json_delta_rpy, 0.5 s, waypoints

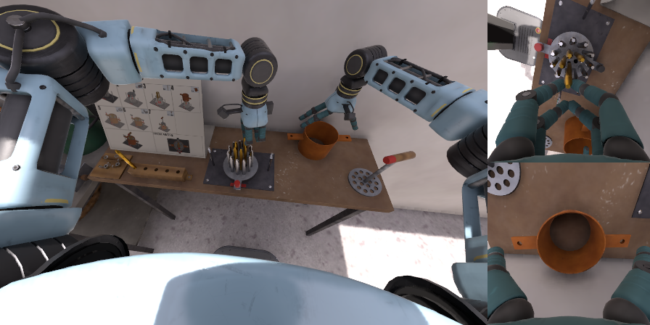R 594 -244 935, 1 0 -100, -7 100 0, 112, tips 19 -91 115, 19 94 113, -19 94 113, -19 -93 114. L 458 22 983, 0 0 -100, 95 31 0, 5, tips 18 10 131, 19 -11 131, -19 -6 130, -19 5 130. Base. Head 7 57. Camera 124 7 1368, 53 6 -84, 12 -99 0

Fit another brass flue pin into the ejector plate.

{"right": {"position": {"x": 0.0, "y": -0.1, "z": 0.0}, "rotation": {"roll": -0.1, "pitch": 0.0, "yaw": 0.0}, "thumb": {"thumb_x": 0.0, "thumb_y": -2.8, "thumb_z": -2.8}, "index": {"index_x": 0.0, "index_y": 0.1, "index_z": 0.0}, "middle": {"middle_x": 0.0, "middle_y": -0.5, "middle_z": 0.5}, "ring": {"ring_x": 0.0, "ring_y": -0.5, "ring_z": -0.5}}, "left": {"position": {"x": 1.0, "y": 0.7, "z": -11.1}, "rotation": {"roll": 0.0, "pitch": 0.5, "yaw": 0.0}, "grip": 0.00, "thumb": {"thumb_x": 0.0, "thumb_y": -11.9, "thumb_z": -5.5}, "index": {"index_x": 0.0, "index_y": 19.3, "index_z": -8.9}, "middle": {"middle_x": 0.0, "middle_y": 15.0, "middle_z": -8.2}, "ring": {"ring_x": 0.0, "ring_y": -15.0, "ring_z": -8.2}}, "base": {"forward": 0.1, "left": -0.1, "turn_left": 0.0}}
